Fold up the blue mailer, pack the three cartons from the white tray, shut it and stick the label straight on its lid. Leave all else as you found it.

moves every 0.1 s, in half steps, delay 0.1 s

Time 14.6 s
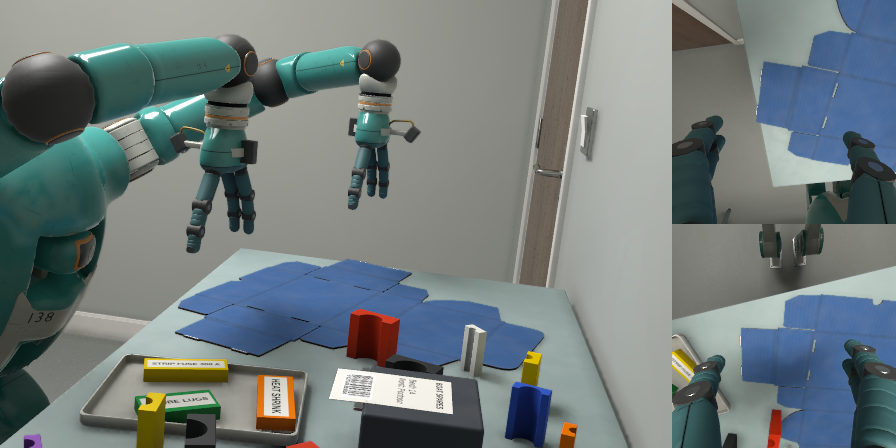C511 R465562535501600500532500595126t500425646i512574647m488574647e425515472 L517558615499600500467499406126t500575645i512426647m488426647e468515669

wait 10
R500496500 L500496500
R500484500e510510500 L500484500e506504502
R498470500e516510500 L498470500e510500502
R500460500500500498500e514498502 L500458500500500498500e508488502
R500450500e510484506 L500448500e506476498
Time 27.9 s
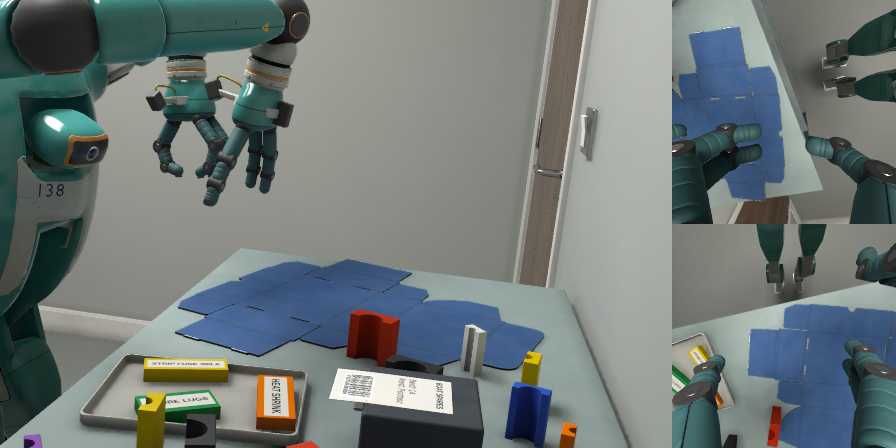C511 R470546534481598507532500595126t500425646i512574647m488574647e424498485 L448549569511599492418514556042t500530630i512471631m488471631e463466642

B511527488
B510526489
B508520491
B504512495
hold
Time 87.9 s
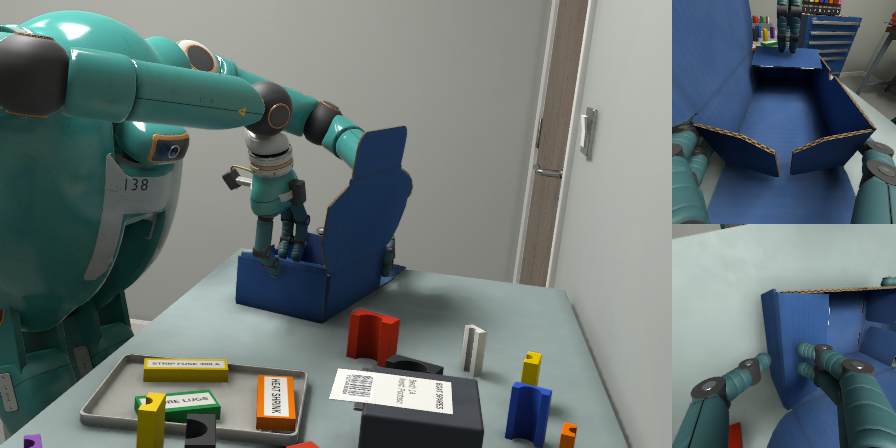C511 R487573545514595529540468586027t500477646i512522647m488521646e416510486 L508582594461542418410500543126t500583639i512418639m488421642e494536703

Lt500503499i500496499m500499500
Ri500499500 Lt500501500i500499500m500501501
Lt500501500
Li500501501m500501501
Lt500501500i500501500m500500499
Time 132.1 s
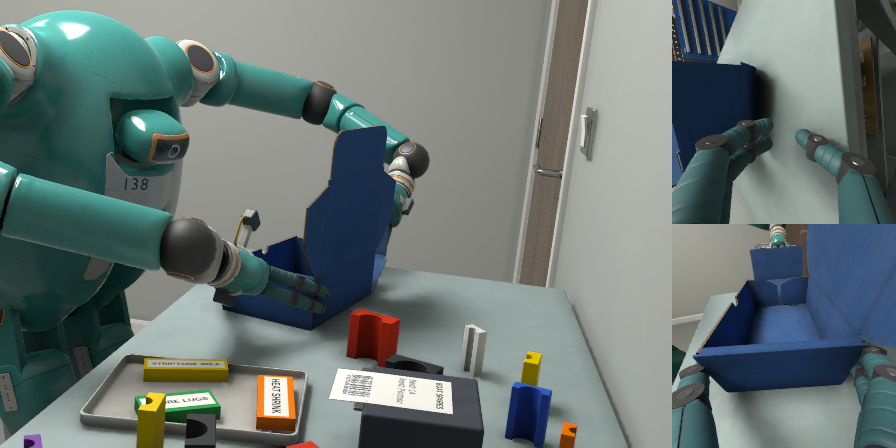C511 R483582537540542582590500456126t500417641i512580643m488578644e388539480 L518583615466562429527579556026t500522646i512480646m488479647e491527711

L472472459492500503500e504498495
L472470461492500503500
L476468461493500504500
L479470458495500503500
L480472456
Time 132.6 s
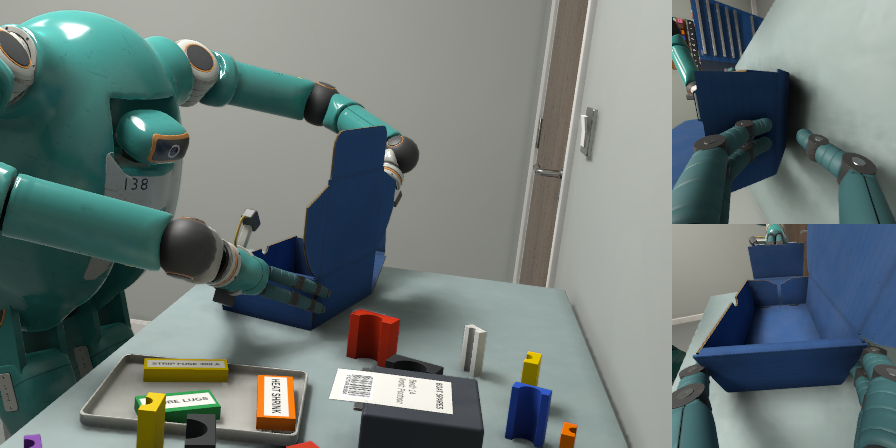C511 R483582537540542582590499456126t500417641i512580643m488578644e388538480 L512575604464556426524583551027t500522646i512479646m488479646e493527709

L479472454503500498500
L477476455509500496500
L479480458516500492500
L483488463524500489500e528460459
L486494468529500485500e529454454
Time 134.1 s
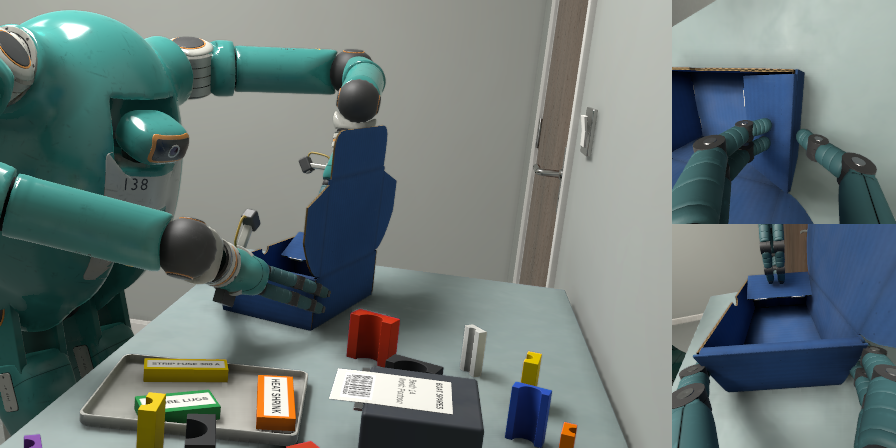C511 R483582537540542581590499456126t500417641i512580643m488578644e388538480 L503573586490597479543524587027t500522646i512479646m488478647e508507674

Li500500501m500501500
R500506500 L501502502500500500500
Li500500501
hold
Rt500525509i500487505m500474507 L499508498506498498500
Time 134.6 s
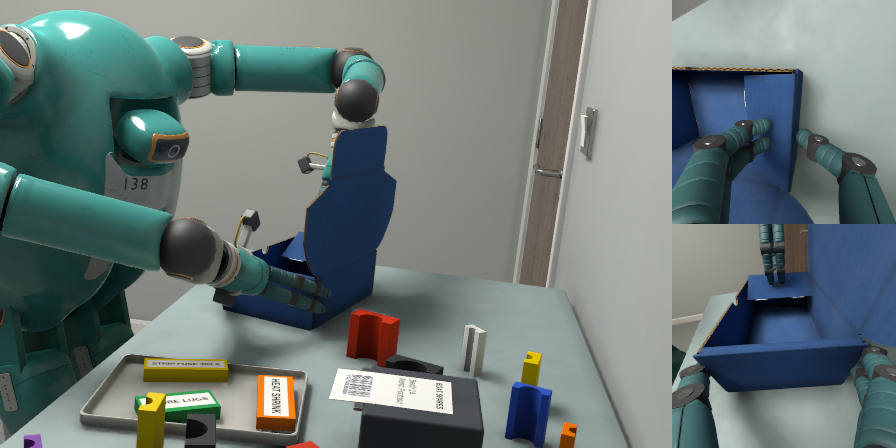C511 R483582537540542582590499456126t500418641i512580643m488578644e388538480 L503573587490597480543523588027t500522646i512478647m488478647e508506673

Rt500533510i500481507m500468508 L496518498517496493500
Rt500534510i500480507m500467508 L493526497524496489500
L496530498519498489500m500500499
L499530498513500494500t500499500i500502500m500502499
L500530500
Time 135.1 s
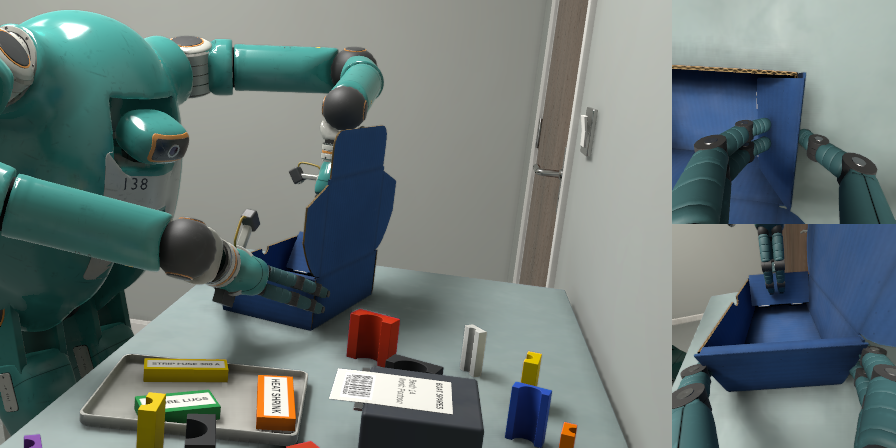C511 R483582537540542582590499456126t500419641i512579643m488578644e388538480 L502579587498600495542506591027t500522646i512478647m488478646e508507663

L501532502
L501532502i500502500
L501526502t500498499i500503499m500501500
L503516505t500490497i500509498m500506499
L504506507502500499500t500481492i500516494m500514495
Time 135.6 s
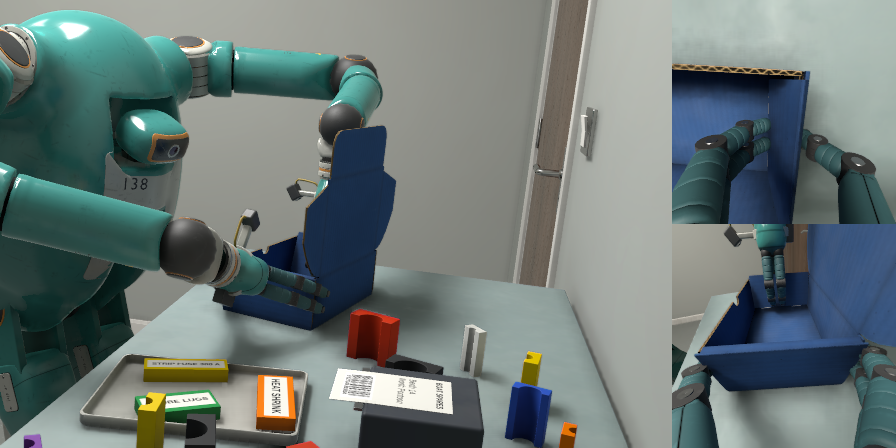C511 R483582537540542582590500457126t500419642i512579643m488578644e388539480 L502585587498600495542506591024t500520645i512479647m488479646e509510663

L504500507t500473486i500524490m500522491
L504496507502500499500t500475487i500524490m500523491
L503494505i500523490m500522491
L501494502t500481492i500521491
Li500521491m500520492
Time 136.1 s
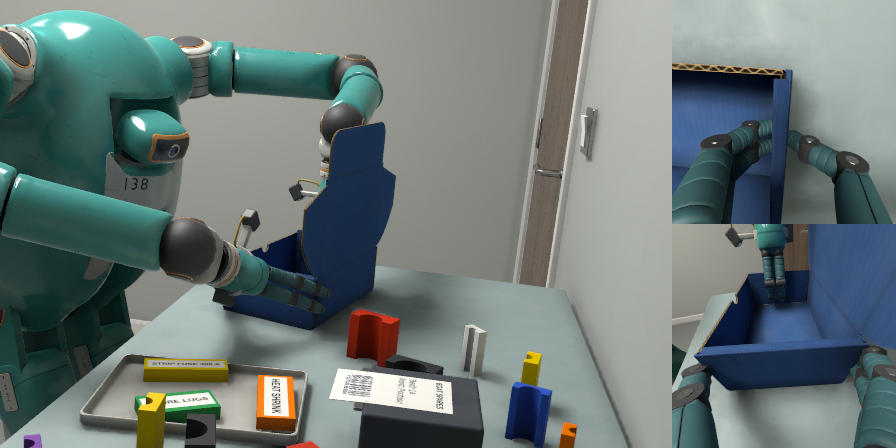C511 R483582537540542582590499456126t500419642i512579643m488578644e388538480 L503585588499600496542504591007t500510641i512486645m488486645e509510664

Lm500520491
L500500500i500521490
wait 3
R504506507498498501500t500519507i500488504m500480506 L500500500498500501500
R507504510498496501500t500503501i500498501m500497501 L501500502495500503500
Rt500499499i500501499m500501499
R503504508t500498499i500502499m500502499
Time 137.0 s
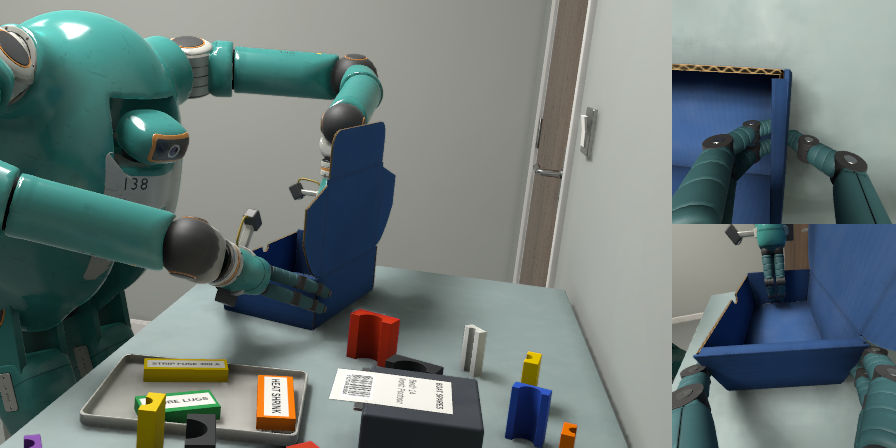C511 R484583538538543582591499458126t500417641i512581642m488579644e389539481 L503585589497600495541506591007t500510642i512486646m488486645e508510665

Rt500497498i500503498m500503498
Rt500494496i500505496m500506496
Rt500494496i500507495m500508495
R499500498i500508495m500506496
R492496484t500499499i500503499m500503498 Lt500484492i500522489m500521489
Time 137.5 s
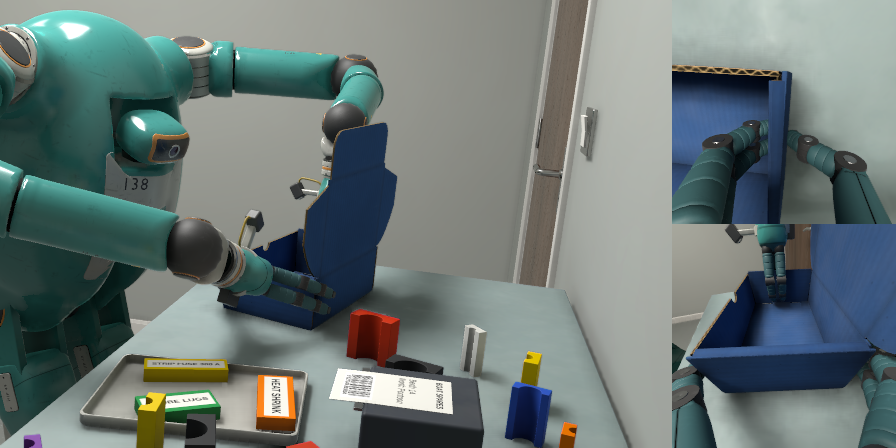C511 R484583539538543582591500458126t500410636i512588637m488586639e390539481 L503585589497600494542506591006t500509642i512486646m488486645e508510665

R485492467i500499501
R481490457t500501501
R479488458t500503503i500495503m500498502
R472484473t500505503i500495503m500495503e476480490
R467480483i500497502m500496502e471474488
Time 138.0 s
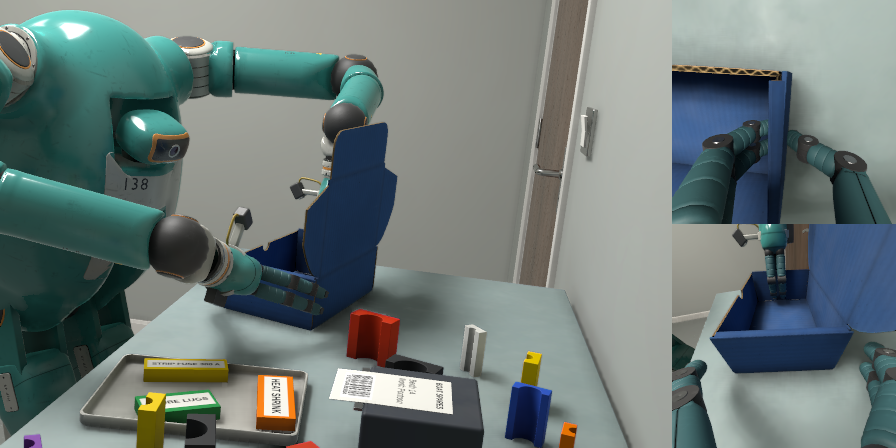C511 R480581530538543582591500458126t500411637i512588638m488588638e385537479 L503585589497600494542506591006t500509642i512486646m488486645e508510665

R466476492t500506503i500498501m500496502
R469474497t500512506i500493504m500492504
R479478502t500502502i500497503m500497503 Lt500485493
R492480506t500500501i500497502m500498502
R499480510t500499501i500497503m500498502
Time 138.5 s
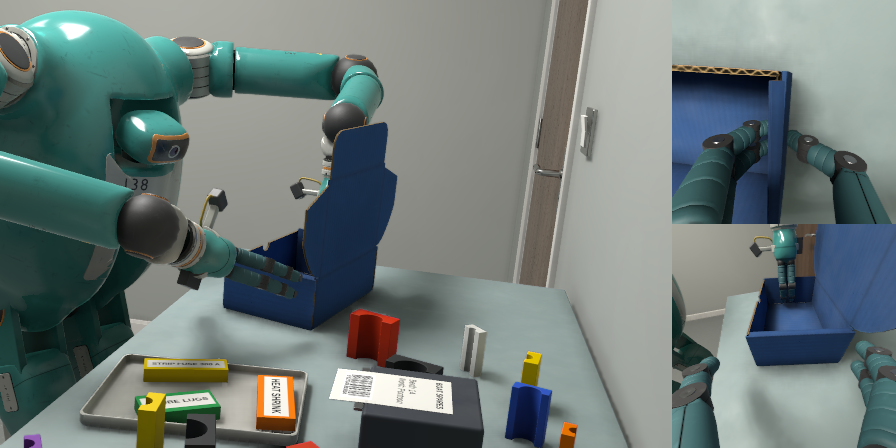C511 R472574528538543582591500458126t500420642i512582642m488580643e377530477 L503585589497600494542506591006t500509642i512486646m488486645e509510665

R503480515t500504502i500495502m500495502
R503480515t500517506i500486505m500486505
R503478515t500505503i500494503m500495503
R503478515t500500501
R504480517t500496499i500499500m500499500
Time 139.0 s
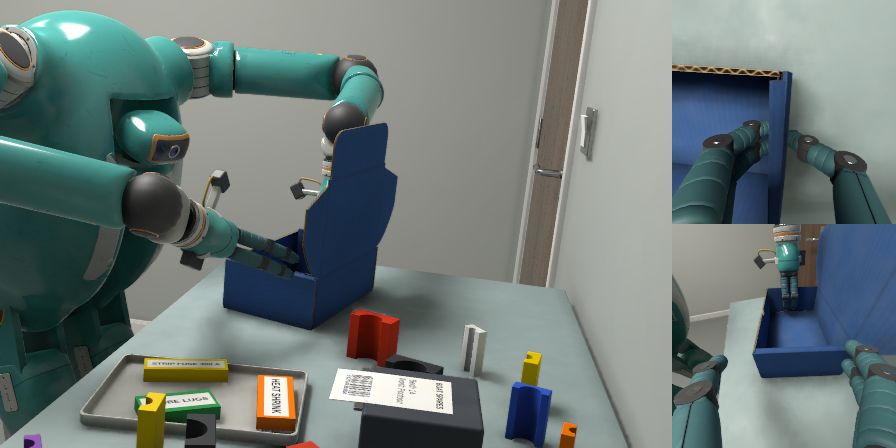C511 R473568532538543582591500458126t500428647i512572646m488572647e378527476 L503585589497600494542506591006t500509642i512486646m488486645e509510665

R505482518t500501499 Lt500486494m500522488
R507484517t500506502i500494502m500495502
R511488524t500517505i500486504m500488504
R516492530t500504499i500495500m500497499
R518494534503500501500i500499499m500500498
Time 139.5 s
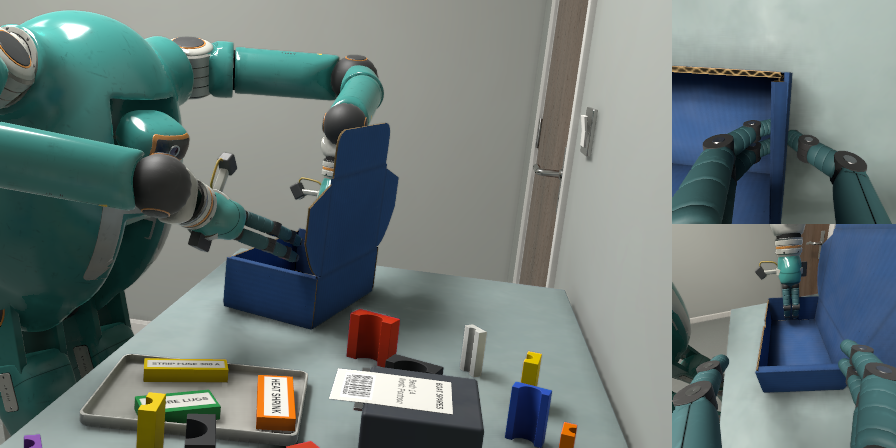C511 R475564538538543582591500458113t500435649i512564649m488565649e381527477 L503585589497600494542506591006t500510642i512487646m488487645e509510665

R518498534t500496496i500502497m500503497
R519500535t500500499i500500499m500499499
R519498535t500504499i500497499m500496499
R519498535t500505500i500496500m500496500
R521498534t500505500i500496500m500496500
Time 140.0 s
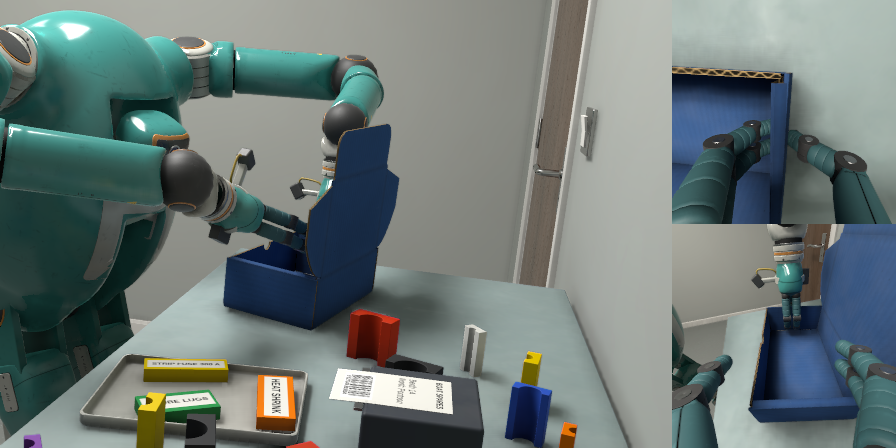C511 R480563546538542583591500458112t500434646i512563647m488564647e386529477 L503585589497600494542506591006t500510642i512487646m488487645e509510665

R519500535i500496500m500496500
R518498534502500499500t500502500i500495500m500495500
R518498534t500502500m500495500
R521500534t500503500i500495500m500495500
R521498534t500503500m500495500
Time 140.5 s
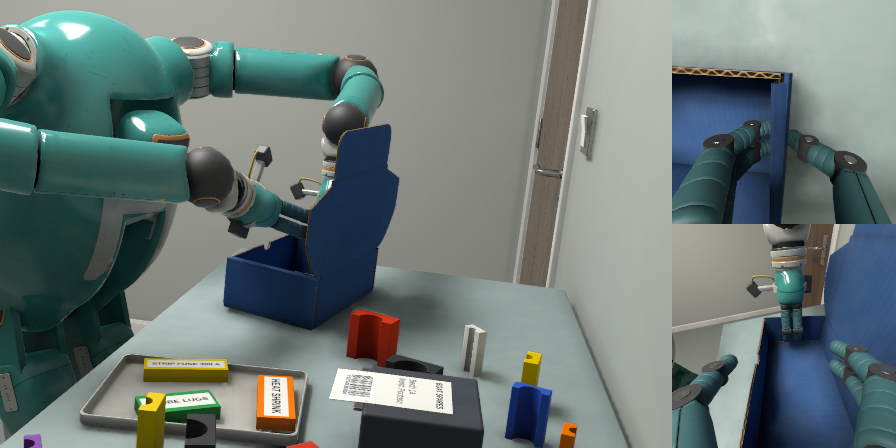C511 R485563556538541583591500458101t500440645i512557647m488558647e393531479 L503585589497600494542506591006t500510642i512487646m488487645e509510665

R520500537t500504500i500495500m500495500
R527506547501500497500i500496500m500495500e541502514
R535512559500500493500t500507500i500495500m500495500
R538514564499500491500t500504500i500495500m500495500
R536516565498500494500t500507500i500495500m500495500
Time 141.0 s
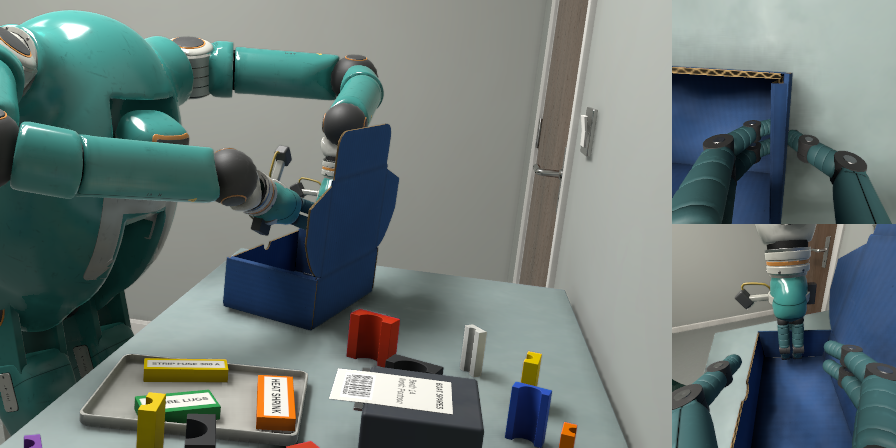C511 R493564569539540583591497458087t500446646i512550647m488550647e407533484 L503585589497600494542506591006t500510642i512487646m488487645e509510665

R536516565498500494500t500508500i500495500m500495500
R538514564499500491500t500506500i500495500m500495500 Lt500486494i500522488m500522487
R536514565500500493500t500507500i500495500m500495500
R535516559498502494500t500501500i500496500m500496500e551504536
R522522536499502496500t500501500e530506523
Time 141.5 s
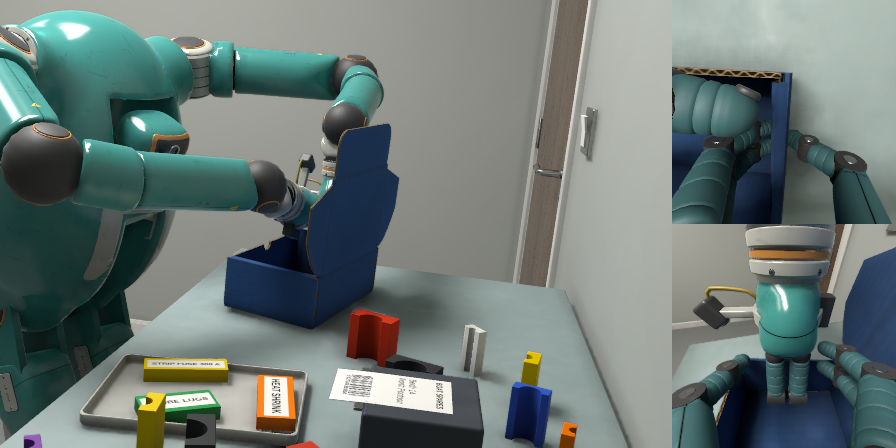C511 R503568587541538583591491459071t500455646i512543647m488543647e421536494 L503585589497600494542506591006t500510642i512487646m488487645e509510665

R508528512i500499500m500499500 L499500498
R499528496t500513499i500490499m500490499 L499504498
R496526491502500499500t500524496i500483498m500483498 L499504498t500481492i500522489m500522489
R495528489t500525495i500482497m500482497 L500504500
R493532490502500503500t500511498i500493499m500491499 L503506501498500501500e501496502
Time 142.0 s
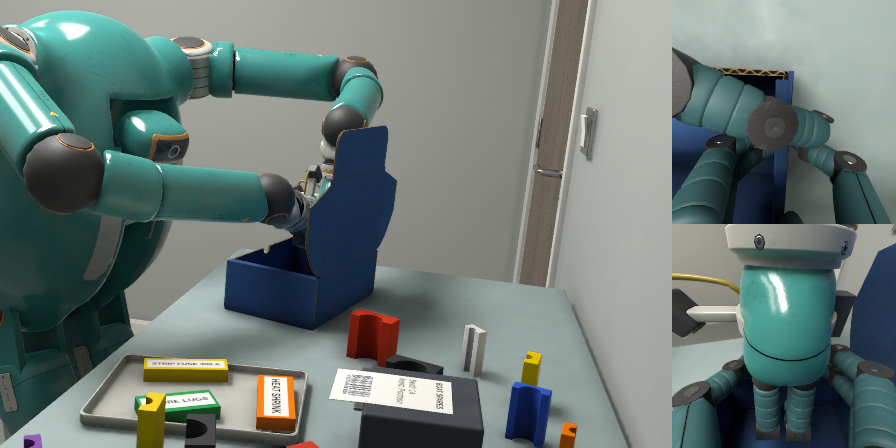C511 R505572590543535583590487459046t500470644i512531645m488535646e421541496 L503586588497600494542506591004t500511644i512491644m488491643e509511665

R491536489508498502500t500497501i500503501m500496500 L503510501
R489538488514498503500t500490503i500508502m500499501 L501512502
R491538487511500505500t500488503i500509502m500500501
Rt500487502i500507500m500501500
R492536491t500487502i500506500m500502500
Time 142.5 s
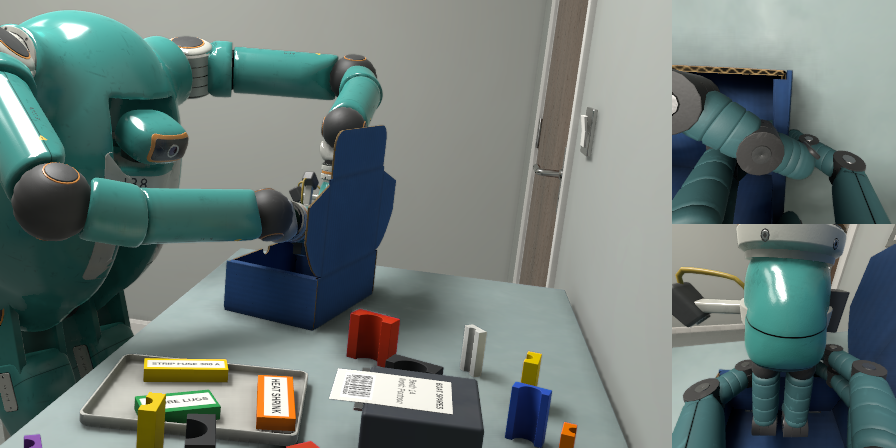C511 R505572589543528586590486459043t500475643i512533646m488536647e418549498 L503586589497600493542507591003t500511644i512491644m488491643e509510665

Rt500487502 L502512499
Rt500487502i500503500m500503500
hold
R493536490501502509500i500502500m500503500
R493538490504502507500t500488501
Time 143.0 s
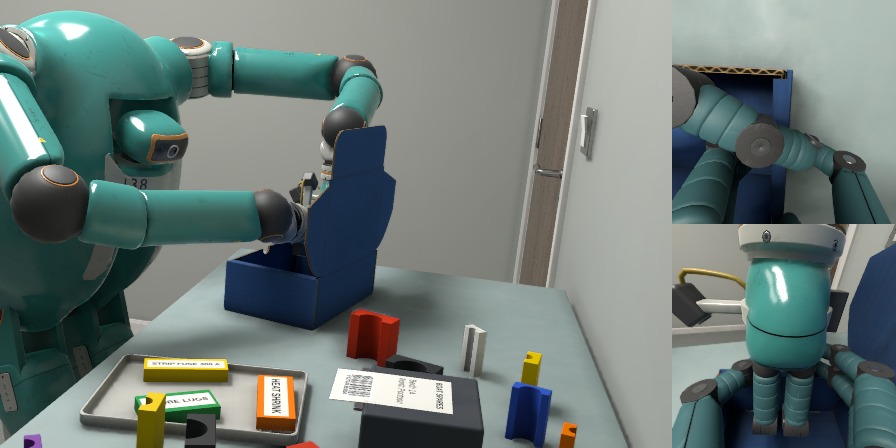C511 R505572589543528586590486459050t500471644i512538646m488537646e418550498 L503586589497600493542507591003t500511644i512491644m488491643e509510665

R492540491508500504500 L502514499
hold
R493538493503502508500i500501500
Lt500481491i500519490m500519490
hold
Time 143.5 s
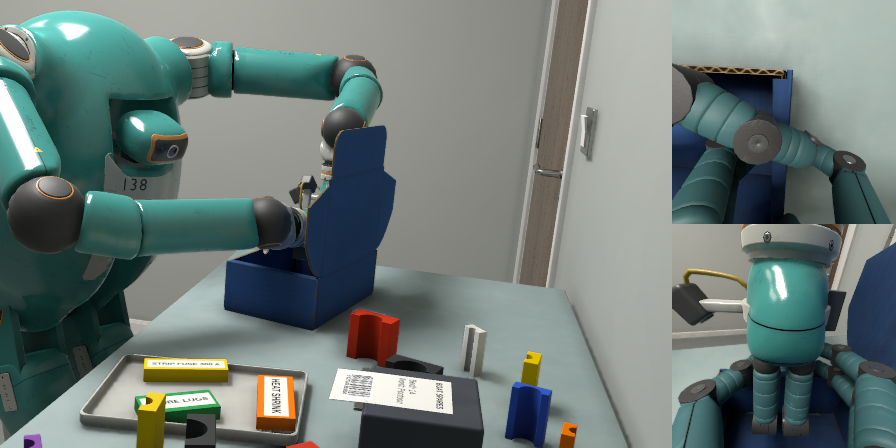C511 R505572589543523587590486459052t500469644i512539646m488537646e416553499 L503587589497600493542507591003t500511644i512491644m488491643e509510665

hold
R494540492504500507500 L502514499
R494542492508500504500 L502516499
Rt500490501
hold
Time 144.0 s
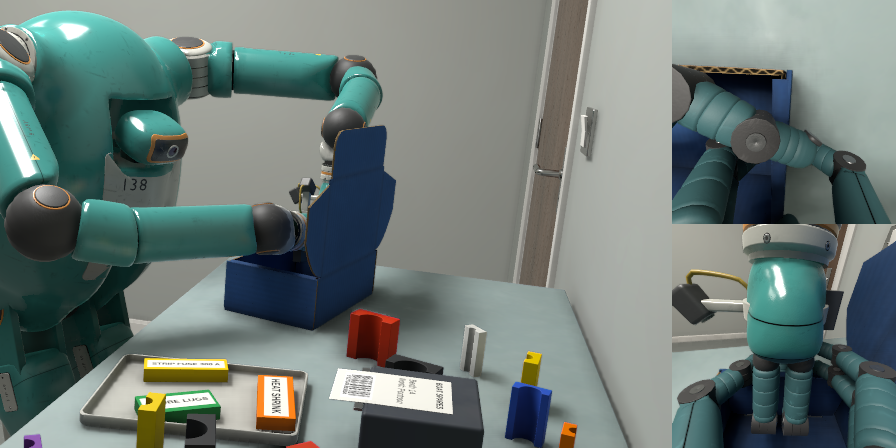C511 R505572589543520588590486459053t500469644i512540646m488537646e415557500 L503587589498600493542507591003t500511643i512490644m488491643e509510665

hold
R493542493506500506500 L502518499
R494542492509500503500
Lt500476486i500518491m500516493
R496542493 L502518499
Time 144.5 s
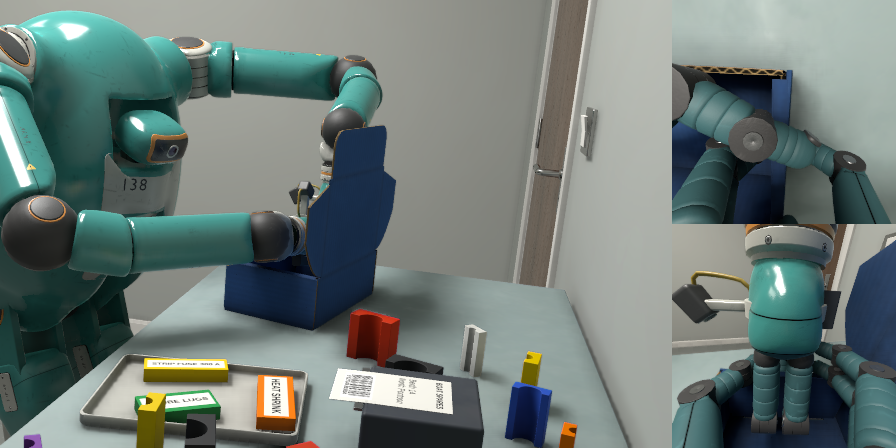C511 R505572589543515589590486458053t500468644i512540646m488537646e414560502 L503587589498600493542507591003t500510643i512490644m488491643e509511665

hold
hold
R493524490493500512500 L501510497
R491506487486500514500 L501504497
R491488482481500515500 L501498497501498502500
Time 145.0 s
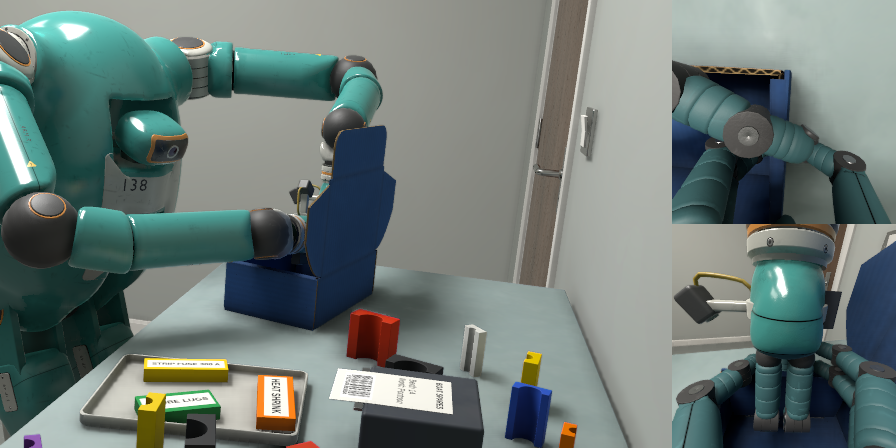C511 R504572589543519588590487459057t500465645i512540646m488539646e414559501 L503587589497600493542507591003t500509642i512489645m488490644e509511665

R488474475483502514500m500501500e511412459 L500492500
R475468452487502513500
R460472433493500514500t500501500i500500501m500499500 L498498501
R452482421496500515500t500501500i500499500 Lt500478488
R453482416496500515500i500499500 L499504498t500483491i500515493m500514494
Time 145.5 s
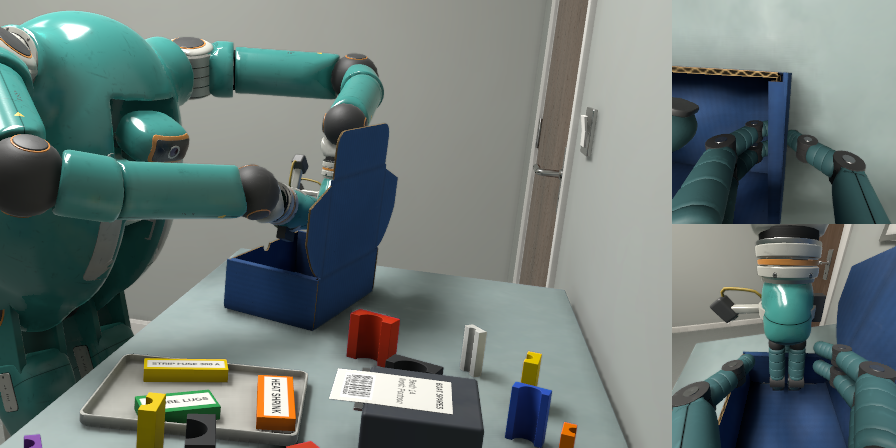C511 R498566577540535585591493460064t500459645i512540647m488540647e412540489 L503585589497600493541507591003t500509642i512489645m488489644e509509665

R456484421493496514500t500505500i500496500m500496500e449458467 L500502500t500494497i500505498m500505498
R459486429489492512500t500502500i500498500m500498500e461456474 Lt500501500i500499500m500499500
R465490437482484509500t500505500i500496500m500496500e479460483 L500502500t500502500i500498500m500498500
R472496444478478507500t500501500i500499500m500499500e497464492 Lt500500499i500500499m500500499
R477496448476476507500t500499500 L500502500t500501500i500499500m500499500
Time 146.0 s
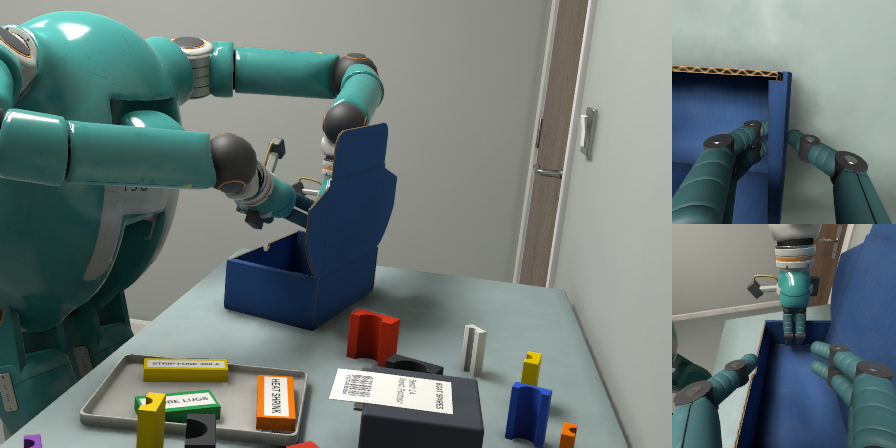C511 R486561556528550582595498469055t500464645i512536646m488536647e400526480 L503584588497600494541507591008t500512643i512487645m488487645e509509665

R475496449476474507500t500499500 L498498501t500503500i500497500m500497500
R475498452476474507500 L498480501t500510502i500490501m500491501
R475496452473474506500t500501500i500499500m500499500 L500458500t500511502m500491501
R475496449473474506500 L500450500m500494501
R476496446475474505500 L499450503500500500500t500504501m500497501
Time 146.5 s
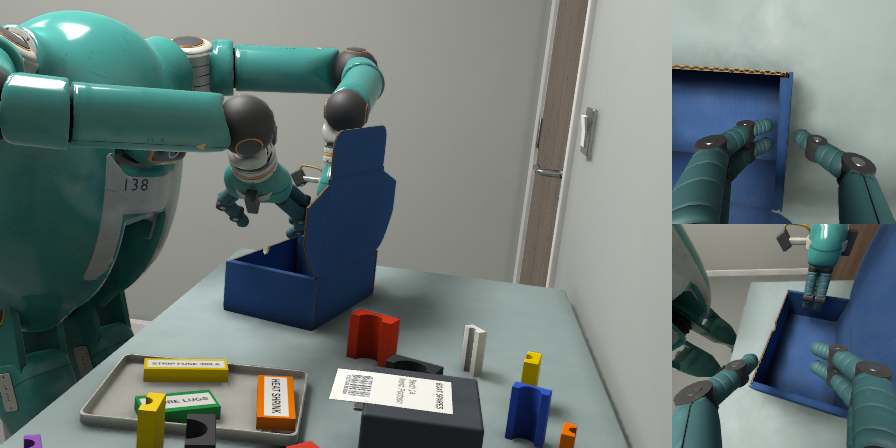C511 R479559542506570572600498493056t500463645i512536646m488536647e403518480 L503576588497600494541507591027t500522645i512478646m488478646e508505666

R481500433473474499500e508470502 L501440509497506495500t500502501
R489500419472474495500e503470501 L502436518496516491500
R492502409473474492500e500476500 L506454520493524490500
R492502409474474491500e497480499 L508480519492530491500
R492502409472474490500 L508490519489534491500
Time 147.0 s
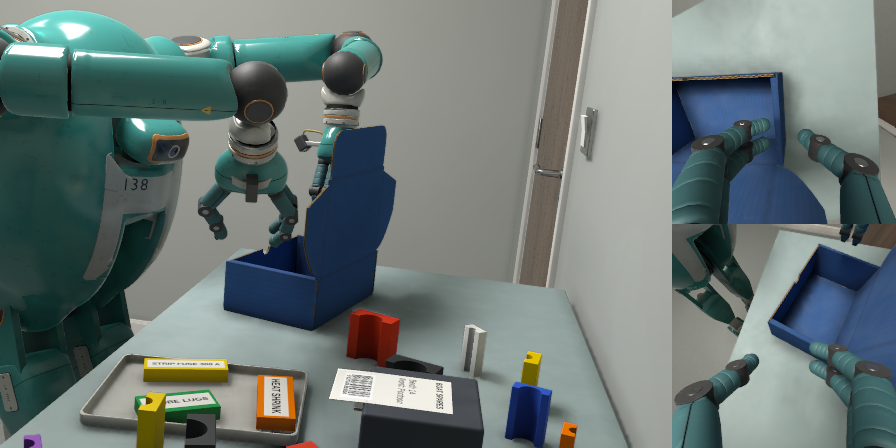C511 R474559519495585552598495518055t500464645i512536646m488536647e403511480 L504563592503599488556508583030t500524646i512477646m488477646e507498674

R492502409472474490500 L507490517489536491500
R491502407472476490500 L508492519490536492500
R491502407474476491500 L507490517490536492500
R491502407472474490500 L508490519491536489500
R492502409472474490500 L508492519491534489500
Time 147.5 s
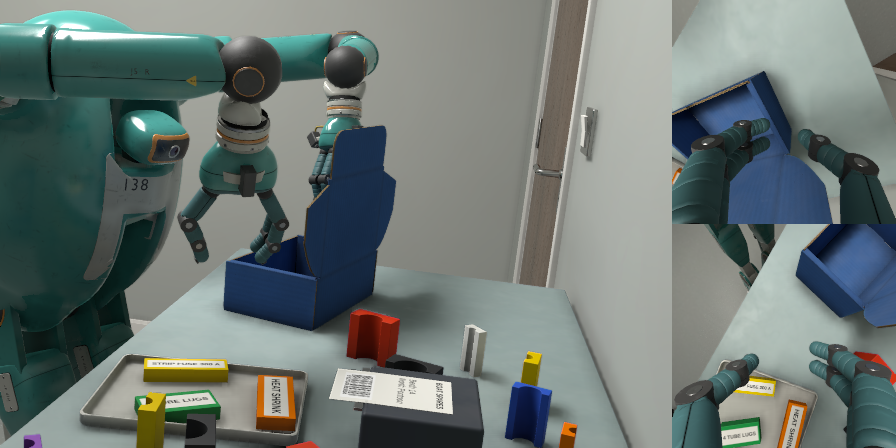C511 R472559496494595531592493539055t500464645i512536646m488536647e401507480 L506560596506597477578510561030t500524646i512477646m488477646e505498683

R492502409472476490500e485484496 L509490518490534492500
R490502410473476489500e482484495 L508490519490534492500e484494540
R489502409473474489500e482488495 L508490519489536491500
R491500415474476491500 L508488516489536491500
R494504448482486495500 L508492519490536492500
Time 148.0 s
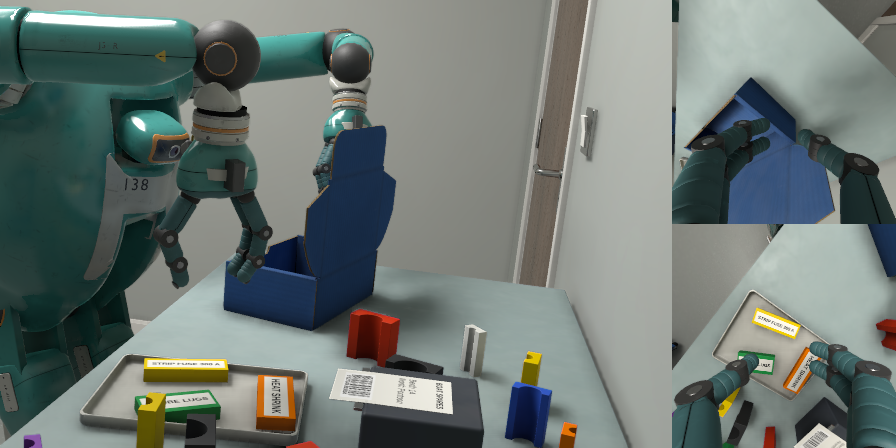C511 R469559469499600503578499563055t500464645i512536646m488536647e396504478 L509557601505593465596506529030t500524646i512477646m488477646e500498697

R499502481 L509492518490534492500
L509490518491534489500
L508490516491532489500
R498502501 L505494511494522494500
hold
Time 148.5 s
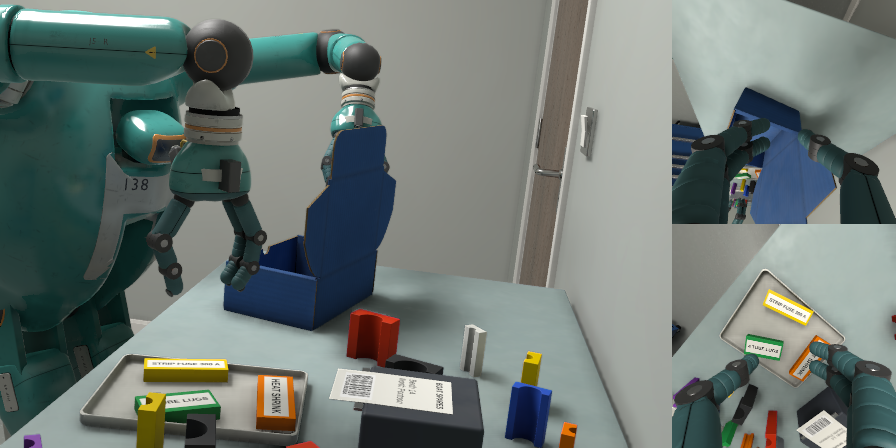C511 R469559466500600499577500564055t500464645i512536646m488536647e395503478 L511554606500590456600500500030t500524646i512477646m488477646e496498705

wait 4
R498500501 L498502501
hold
R498500501
hold
hold
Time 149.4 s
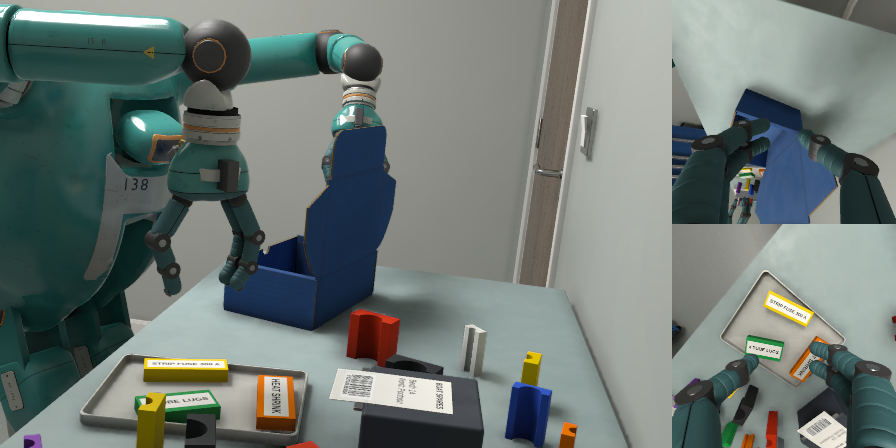C511 R469559467500600500577500564055t500464645i512536646m488536647e394503478 L511554606500590456600500500030t500524646i512477646m488477646e496498705

hold
B498496505
B494489512
B489480521
B485474528
R496500498 B483470533
B483468534
